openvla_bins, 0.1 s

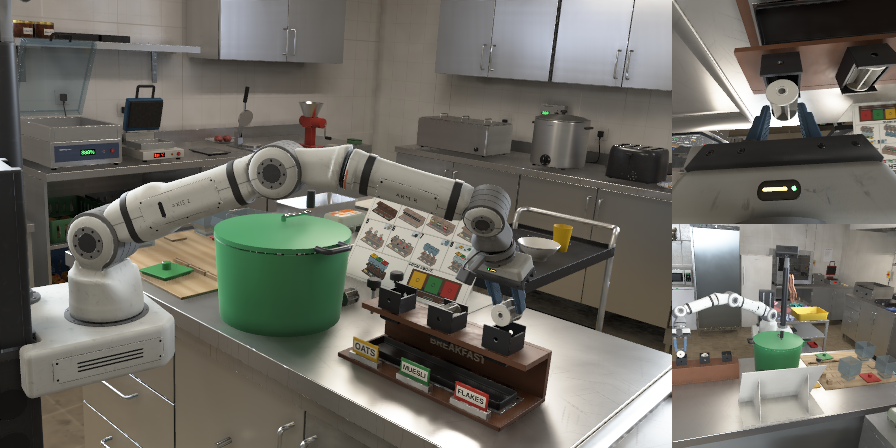R 324 148 1282, 31 76 57, -72 -20 66, 38. Base. Camera 641, 5 -97 -25

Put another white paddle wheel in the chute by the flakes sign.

128 132 130 128 128 128 66 128 128 128
